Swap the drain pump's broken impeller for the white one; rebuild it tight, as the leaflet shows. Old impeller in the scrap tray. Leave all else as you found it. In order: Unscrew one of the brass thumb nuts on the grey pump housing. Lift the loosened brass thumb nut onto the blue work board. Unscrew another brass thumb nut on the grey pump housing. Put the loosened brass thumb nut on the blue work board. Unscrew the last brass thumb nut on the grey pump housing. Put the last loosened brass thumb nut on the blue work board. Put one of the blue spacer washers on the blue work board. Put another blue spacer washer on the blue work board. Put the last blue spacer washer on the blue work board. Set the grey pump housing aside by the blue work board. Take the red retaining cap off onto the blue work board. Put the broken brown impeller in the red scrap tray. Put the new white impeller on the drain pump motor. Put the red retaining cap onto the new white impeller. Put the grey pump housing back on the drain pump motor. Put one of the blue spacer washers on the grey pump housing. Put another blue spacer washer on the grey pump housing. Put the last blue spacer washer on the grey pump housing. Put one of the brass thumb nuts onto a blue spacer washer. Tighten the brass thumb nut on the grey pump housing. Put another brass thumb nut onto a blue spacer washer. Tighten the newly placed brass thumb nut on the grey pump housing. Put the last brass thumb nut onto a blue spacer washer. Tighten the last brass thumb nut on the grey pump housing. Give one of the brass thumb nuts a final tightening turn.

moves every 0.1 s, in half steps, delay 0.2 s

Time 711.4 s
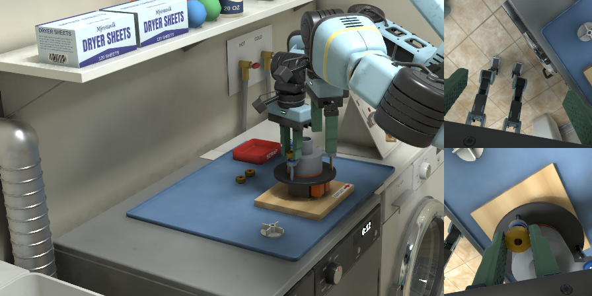C520 R535661667501600501438500579026e586596722 L543624589501600500490500600110e568585518

R500500500500500500500
hold
R500498500500502500500
R500488500500512500500
R496478504500526500500
R484480518500552500500e503496500
R467492532500578500500e500500500
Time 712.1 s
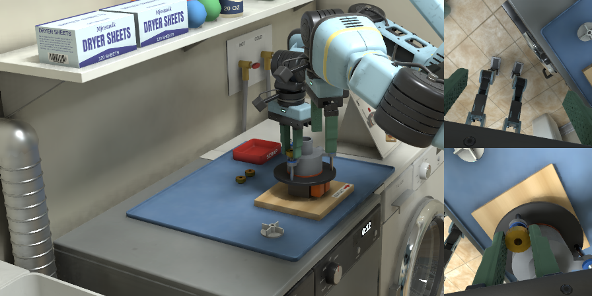C520 R535660666500600500439500579026e586595722 L543624589501600500490500600110e568585518

R449512548500590500500e497504500
R440530559500594500500e487512496
R438544560500600500500
R438550557501604501500
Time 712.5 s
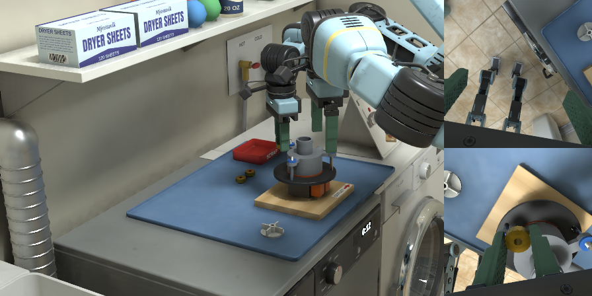C520 R529657671500600500480500598026e586595722 L543624589501600500490500600110e568585518

R441554554501606501500
R444556554500606503500
R445560553500604503500e468526484
R446564551501602501500
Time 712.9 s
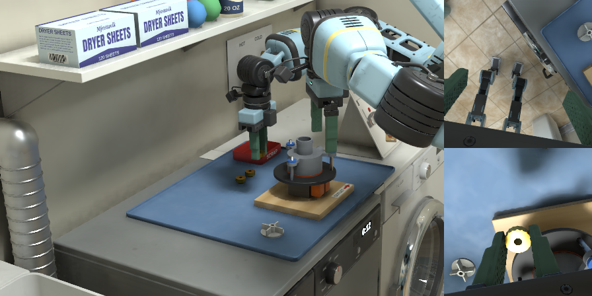C520 R515669686501600500562499579026e581598719 L543624589501600500490500600110e568585518

R448570547501598501500
R453570541500592503500
R467566529500582503500
R482556516500568500500
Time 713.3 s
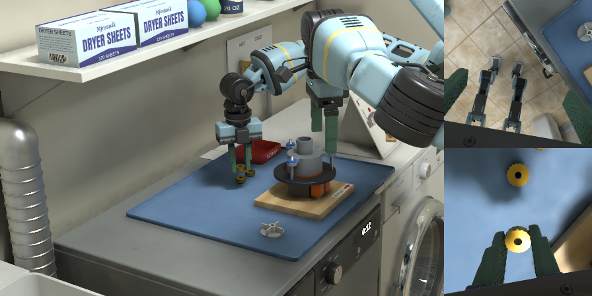C520 R503683697501600500599499513026e573603714 L543624589501600500490500600110e568585518

R492538506500540500500
R497520500
hold
hold
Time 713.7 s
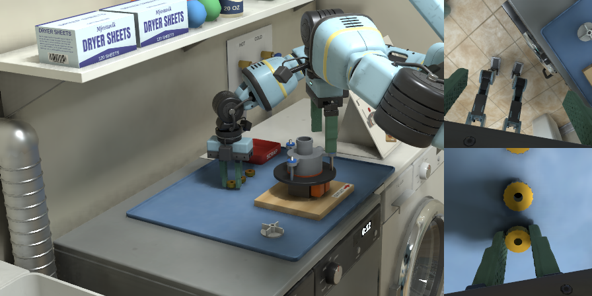C520 R499694702501600500594499466026e568608710 L543624589501600500490500600110e568585518

R500502500500500500500
hold
R500502500500500500514
hold
hold
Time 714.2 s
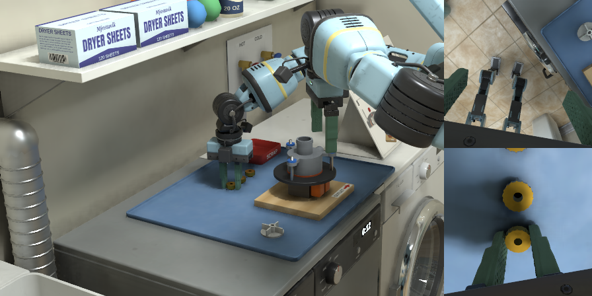C520 R498695702500600500593500464026e568609710 L543624589501600500490500600110e568585518

hold
R500496500
R500484500
R504466498500496500500
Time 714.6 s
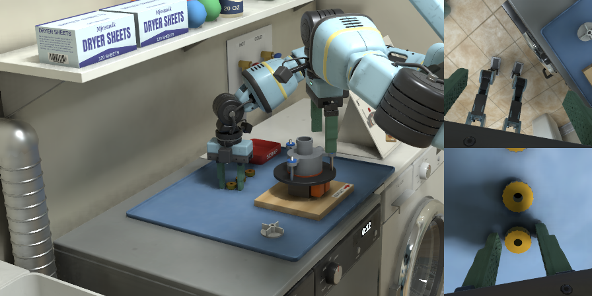C520 R498695702500600500593500464040e568609710 L543624589501600500490500600110e568585518

R515450487500482500500
R529438472500464500500e532470524
R544428459500454500500
R552424450500452500494
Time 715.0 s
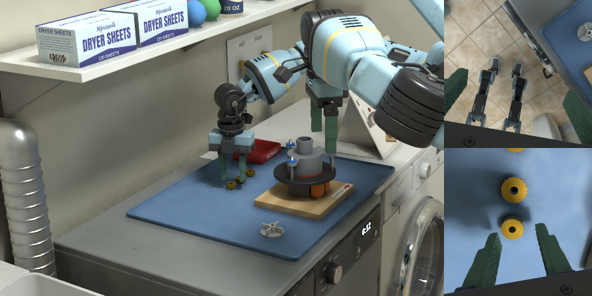C520 R500687700500600500596500474040e570605711 L543624589501600500490500600110e568585518

R556422446500450500500
R558426444500446497500
R560428441500444497500
R562430440501444499500
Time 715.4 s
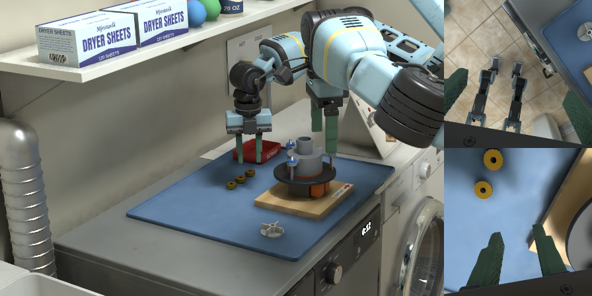C520 R510673690499600500600501506034e579597717 L543624589501600500490500600110e568585518

R565434440501446499500e526482510
R564442437500446497500
R559462443500448497500
R551482452499450499500
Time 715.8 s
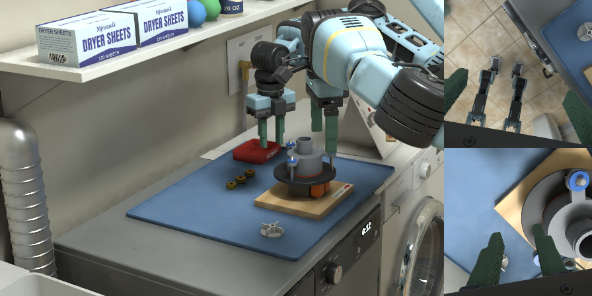C520 R525656676499600501587500550034e586592720 L543624589501600500490500600110e568585518

R533506468499452499500
R516522482500458497500
R507518493500474497500
hold
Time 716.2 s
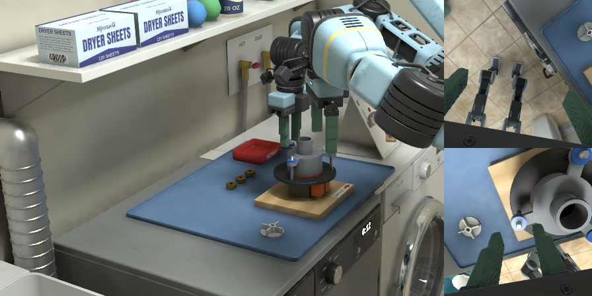C520 R534653667499600500565500576034e588590721 L543624589501600500490500600110e568585518

R500500500
hold
R500502500
R499516501
R499530501
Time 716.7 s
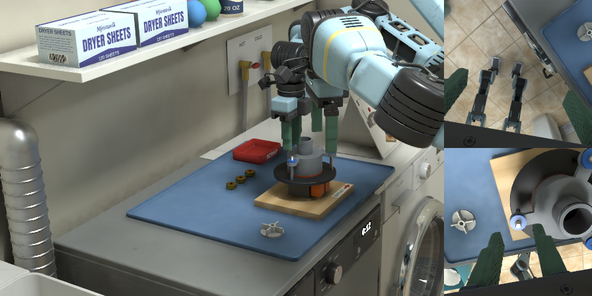C520 R535655666500600500556499583034e588591721 L543624589501600500490500600110e568585518

R500540503
R500542503
R500530500
R500514500
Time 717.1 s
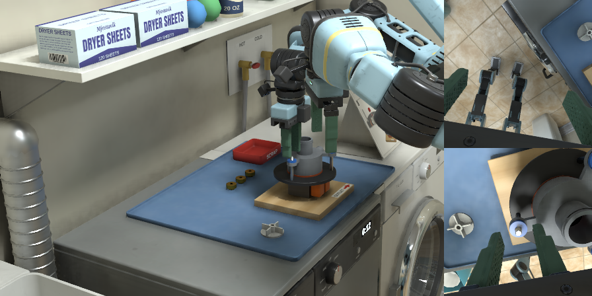C520 R535661667501600500556499583034e587592721 L543624589501600500490500600110e568585518

R500504500
R500504500500500500466
hold
hold
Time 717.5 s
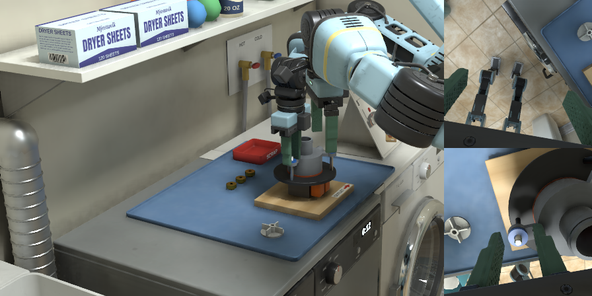C520 R535664667500600501556499583034e586593721 L543624589501600500490500600110e568585518

hold
hold
hold
R501492501
R501482501
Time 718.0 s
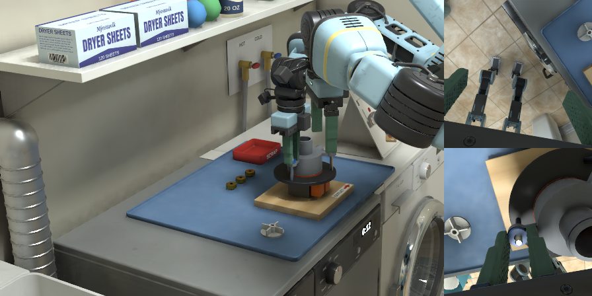C520 R534664667500600501556499583020e586593721 L543624589501600500490500600110e568585518

R497474503e504500504
R492474506
R477488519500498500500
R460506531
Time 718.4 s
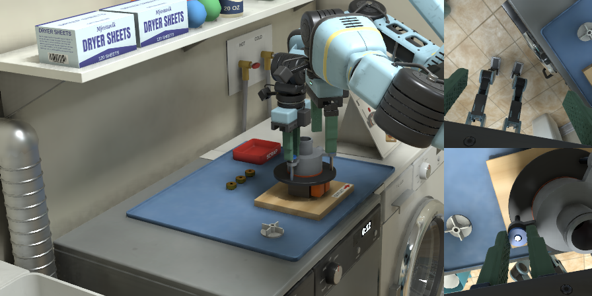C520 R534661667500600500556500583020e587593721 L543624589501600500490500600110e568585518

R445528541500498500500
R435546549500496500500
R435558552
R438562549500498503500
